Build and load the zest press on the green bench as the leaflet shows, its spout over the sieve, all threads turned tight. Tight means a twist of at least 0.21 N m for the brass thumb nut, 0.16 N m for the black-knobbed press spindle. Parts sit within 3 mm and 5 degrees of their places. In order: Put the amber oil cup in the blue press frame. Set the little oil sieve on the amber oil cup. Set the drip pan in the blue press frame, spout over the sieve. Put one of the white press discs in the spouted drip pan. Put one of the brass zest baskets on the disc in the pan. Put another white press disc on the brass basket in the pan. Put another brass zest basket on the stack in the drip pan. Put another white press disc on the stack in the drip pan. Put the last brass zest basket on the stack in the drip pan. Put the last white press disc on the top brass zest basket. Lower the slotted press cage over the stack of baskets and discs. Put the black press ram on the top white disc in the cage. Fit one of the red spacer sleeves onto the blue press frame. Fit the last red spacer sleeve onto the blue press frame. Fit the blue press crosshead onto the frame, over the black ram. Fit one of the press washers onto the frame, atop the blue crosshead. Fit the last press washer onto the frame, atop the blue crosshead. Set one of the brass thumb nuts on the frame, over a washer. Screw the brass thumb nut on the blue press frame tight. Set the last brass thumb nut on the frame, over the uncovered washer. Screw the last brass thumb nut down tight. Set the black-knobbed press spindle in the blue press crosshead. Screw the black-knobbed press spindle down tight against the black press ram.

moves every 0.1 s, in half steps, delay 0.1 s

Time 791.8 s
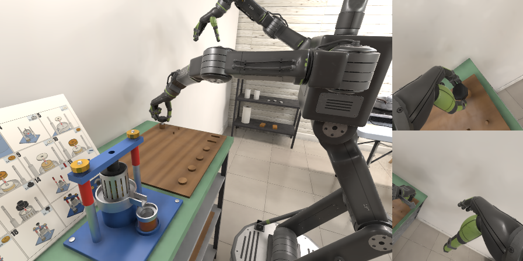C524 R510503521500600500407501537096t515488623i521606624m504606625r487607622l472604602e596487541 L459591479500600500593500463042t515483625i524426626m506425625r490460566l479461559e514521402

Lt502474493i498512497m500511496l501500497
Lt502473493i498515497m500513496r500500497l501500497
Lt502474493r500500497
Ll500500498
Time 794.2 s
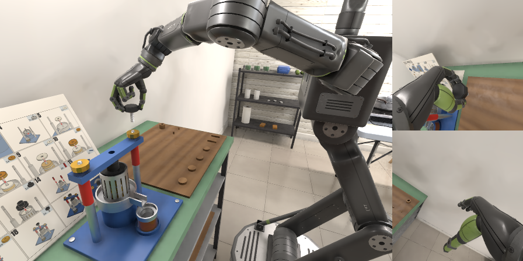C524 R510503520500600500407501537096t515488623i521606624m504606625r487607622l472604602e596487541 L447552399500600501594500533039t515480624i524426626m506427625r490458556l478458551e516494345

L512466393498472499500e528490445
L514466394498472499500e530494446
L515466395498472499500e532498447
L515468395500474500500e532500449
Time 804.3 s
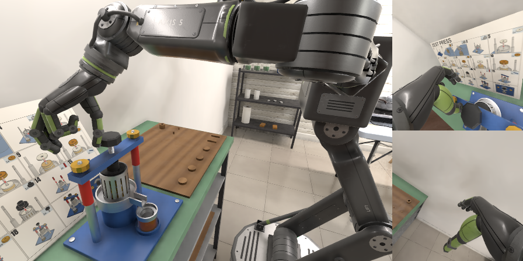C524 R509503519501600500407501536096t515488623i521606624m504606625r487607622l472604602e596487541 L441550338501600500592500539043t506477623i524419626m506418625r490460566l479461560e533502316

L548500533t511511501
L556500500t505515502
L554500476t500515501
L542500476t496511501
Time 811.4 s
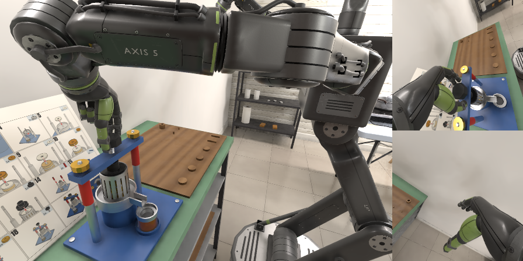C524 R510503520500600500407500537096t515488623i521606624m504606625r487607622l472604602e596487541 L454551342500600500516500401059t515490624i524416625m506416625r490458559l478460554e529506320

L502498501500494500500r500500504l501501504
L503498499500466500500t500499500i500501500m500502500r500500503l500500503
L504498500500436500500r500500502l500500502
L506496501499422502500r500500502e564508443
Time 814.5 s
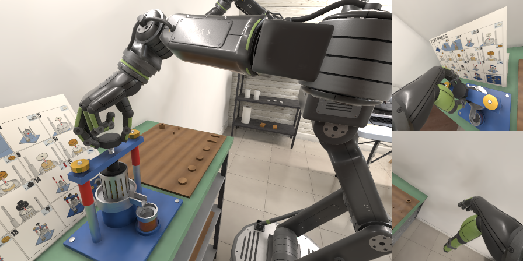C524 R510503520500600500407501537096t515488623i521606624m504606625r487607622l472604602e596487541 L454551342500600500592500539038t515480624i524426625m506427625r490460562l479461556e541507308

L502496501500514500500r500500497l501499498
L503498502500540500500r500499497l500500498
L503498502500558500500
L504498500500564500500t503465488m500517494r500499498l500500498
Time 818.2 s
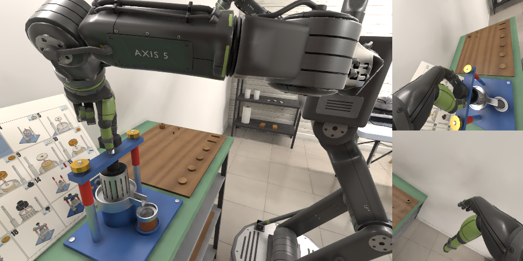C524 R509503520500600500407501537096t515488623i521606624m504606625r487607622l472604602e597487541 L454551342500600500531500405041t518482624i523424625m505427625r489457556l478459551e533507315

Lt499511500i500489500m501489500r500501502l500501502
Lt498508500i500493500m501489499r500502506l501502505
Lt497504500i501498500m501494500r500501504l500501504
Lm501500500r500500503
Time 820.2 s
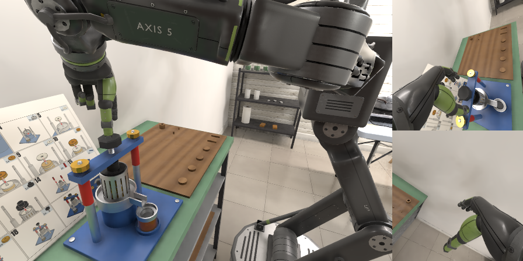C524 R509503520501600500407501537096t515488623i521606624m504606625r487607622l472604602e596487541 L456541342500600500535500406074t515498624i524408625m506409625r490460566l478461559e534505315

L544472496500464500500
L544482496500464500500
L543484498500462500500
L543484498500462500500
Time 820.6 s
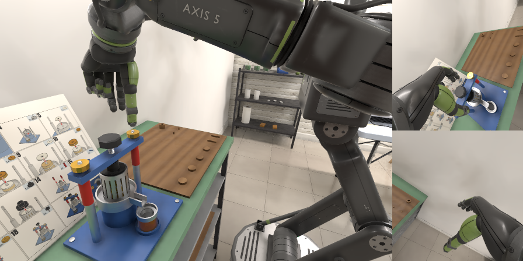C524 R510503520500600500407500537096t515488623i521606624m504606625r487607622l472604602e596487541 L466535341500600500562500421075t515498624i524408625m506409625r490460566l478461559e548510304

L543484498500462500500
L545484499501462498500
L545484499501464498500
L544486496500464500500
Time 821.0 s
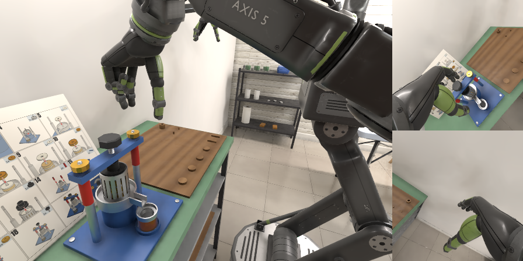C524 R510503520500600500407501537096t515488623i521606624m504606625r487607622l472604602e596487541 L474533340500600500579500439075t515498624i524408625m506409625r490460566l478461559e554515300

L541486497498464499500
L536486498498470499500
L528488500500478500500e507516500
L516494500501488498500
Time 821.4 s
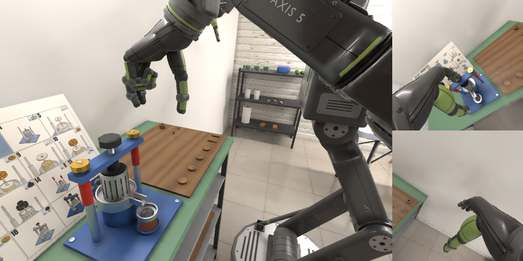C524 R510503520500600500407501537096t515488623i521606624m504606625r487607622l472604602e596487541 L482530339500600500592500460075t515498624i524408625m506409625r490460566l478461559e560520298

hold
hold
hold
L503496502
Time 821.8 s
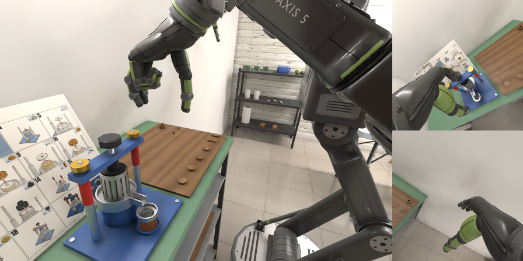C524 R509503520500600500407501536096t515488623i521606624m504606625r487607622l472604602e596487541 L483530339500600500593500463075t515498624i524408625m506409625r490460566l478461559e560521297

hold
hold
hold
hold
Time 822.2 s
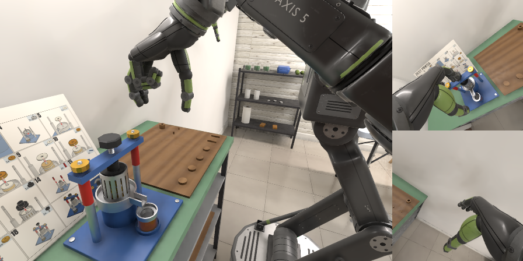C524 R510503520500600500407500537096t515488623i521606624m504606625r487607622l472604602e596487541 L483530339500600500593500463075t515498624i524408625m506409625r490460566l478461559e560521298

hold
hold
hold
hold
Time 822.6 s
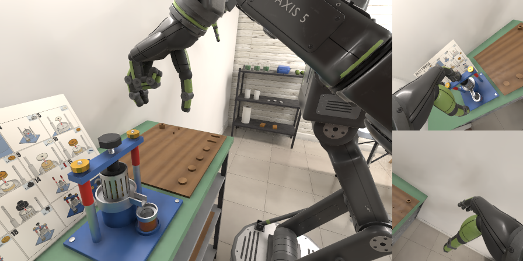C524 R510503520500600500407501537096t515488623i521606624m504606625r487607622l472604602e596487541 L483530339500600500593500463075t515498624i524408625m506409625r490460566l478461559e560521298

done
